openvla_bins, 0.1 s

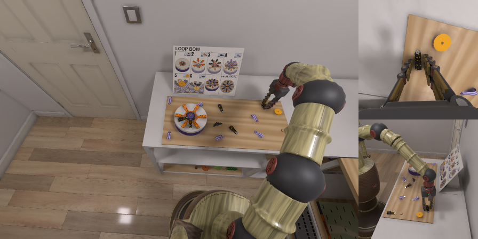R 560 -100 1005, 1 50 86, 20 85 -49, 32. Base. Camera 850, 0 -50 -86

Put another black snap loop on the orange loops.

128 128 128 128 128 128 25 128 128 128
